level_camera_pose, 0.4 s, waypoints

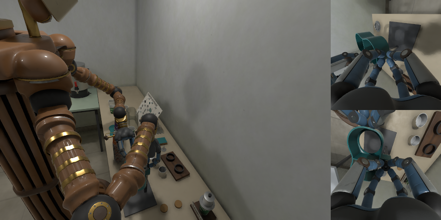R -35 685 581, -1 100 0, 99 1 -11, 23, tips 0 -21 179, 21 -1 178, 0 21 179, -21 -1 179. L -145 720 654, 34 67 -66, -84 53 10, 13, tips 0 16 179, 16 0 179, 0 -16 179, -16 0 179. Base. Camera 948, 5 50 87, 100 -10 0
R491671395499600500599501489023t500500500i500500500m500500500r500500500 L464680414534567434416553510013t500500500i500500500m500500500r500500500 B500500500

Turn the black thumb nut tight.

R491671395500600500562500422008t500510495i488501494m500487493r513500493
